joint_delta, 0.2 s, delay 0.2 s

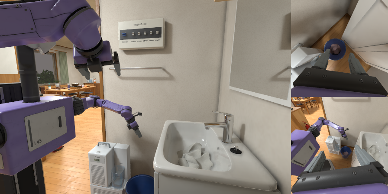R joints 154 29 44 76 50 -101 129, 449 -55 1207, -23 83 -50, 93 33 13, 94. L joints 99 107 69 126 35 80 39, 411 497 741, 36 25 -90, 57 -82 1, 60. Torso joints 584. Camera 705 -500 1203, -23 96 -16, 97 23 0

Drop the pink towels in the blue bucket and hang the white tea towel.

R500500500499500500500500 L548417636463556671366500
